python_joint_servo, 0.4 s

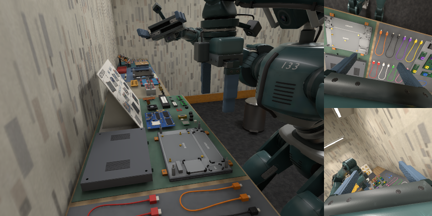R joints 126 53 -104 110 22 9 -67, 484 -44 419, 42 90 11, 87 -36 -33, 110. L joints 140 41 -112 100 -52 97 -126, 400 190 266, 0 0 -100, 0 100 0, 110. Torso joints 267. Base. Camera 570 576 407, -12 -92 -37, -99 15 -5
right.servo_j([2.197, 0.934, -1.823, 1.927, 0.388, 0.165, -1.175])
right.gripper.move(0.110)
left.servo_j([2.443, 0.722, -1.949, 1.746, -0.912, 1.699, -2.198])
left.gripper.move(0.110)
torso.move(0.267)
base.move(0.000, 0.000, 0.000)

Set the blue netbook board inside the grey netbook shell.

right.servo_j([2.267, 0.875, -1.816, 2.045, 0.878, -0.345, -0.701])
left.servo_j([2.442, 0.721, -1.949, 1.747, -0.913, 1.698, -2.197])
